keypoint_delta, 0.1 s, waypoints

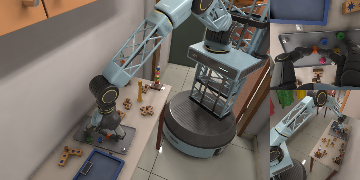R -126 646 462, -5 100 3, -91 -6 41, 18, tips 0 -22 158, 30 104 171, 0 19 160, -30 106 172. Base. Camera 1357, -1 63 77, 100 1 0

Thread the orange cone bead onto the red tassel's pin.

R507471507485500506513501494t500502499i500496502m500496498r500499500 B500500499
